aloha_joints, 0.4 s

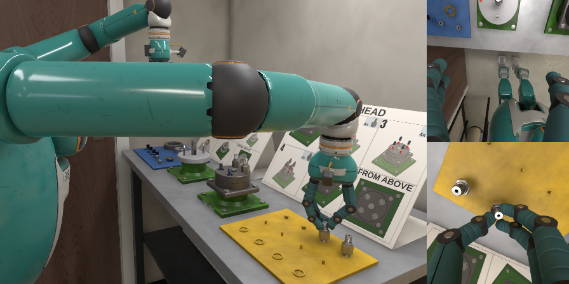R joints 89 54 -79 56 97 -83 -108, 604 -322 52, 1 2 -100, -61 79 1, 0, tips 0 -10 145, 12 10 147, -12 4 145. L joints 109 64 -67 99 -68 104 -27, 432 173 275, 0 0 -100, 0 -100 0, 126, tips 0 75 145, 12 -74 147, -12 -74 147. Torso joints 477. Base. Camera 109 -726 355, 48 85 -23, 87 -49 2
[1.908, 1.118, -1.163, 1.732, -1.190, 1.816, -0.466, 1.00, 0.000, 0.075, 0.145, 0.012, -0.074, 0.147, -0.012, -0.074, 0.147, 1.557, 0.944, -1.372, 0.972, 1.693, -1.454, -1.877, 0.00, 0.000, -0.010, 0.145, 0.012, 0.010, 0.147, -0.012, 0.004, 0.145, 0.477, 0.000, 0.000, 0.000]

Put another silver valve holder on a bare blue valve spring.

[1.908, 1.118, -1.163, 1.732, -1.190, 1.816, -0.466, 1.00, 0.000, 0.075, 0.145, 0.012, -0.074, 0.147, -0.012, -0.074, 0.147, 1.572, 0.951, -1.365, 0.975, 1.695, -1.474, -1.876, 0.00, 0.000, -0.005, 0.143, 0.012, 0.003, 0.145, -0.012, 0.004, 0.145, 0.477, 0.000, 0.000, 0.000]
